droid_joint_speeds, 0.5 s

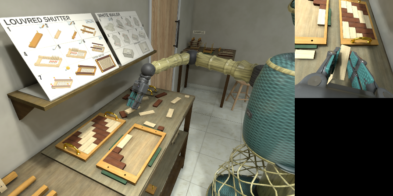R joints 91 48 91 105 89 56 4, 820 -94 98, 35 47 -81, 81 -59 0, 32. Torso joints 521. Camera 617 797 634, 11 -87 -47, -99 -13 0

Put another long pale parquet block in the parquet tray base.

[0.01, -0.36, 0.01, -0.08, -0.01, 0.01, 0.04, 0.80, -0.010]
